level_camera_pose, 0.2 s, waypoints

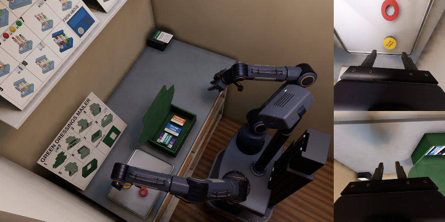R 128 1211 813, -53 81 23, -42 -1 -91, 34. L -330 1272 329, -18 98 11, -52 0 -85, 73. Base. Camera 1364, -8 87 48, 100 9 0
R532803453447581523458499409034 L418818332482598511448500415073 B500500500

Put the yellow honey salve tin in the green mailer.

L417825332482598511448500415063
